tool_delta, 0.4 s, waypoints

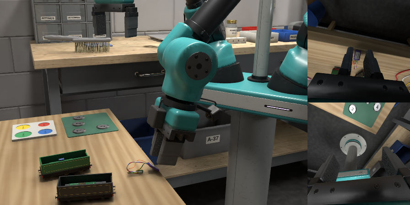R -101 85 890, 0 100 0, -83 0 56, 94. L 19 296 596, -25 96 -7, 37 3 -93, 26. Camera 329, 0 30 95, 100 0 0

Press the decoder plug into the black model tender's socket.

R500500500 L498499520
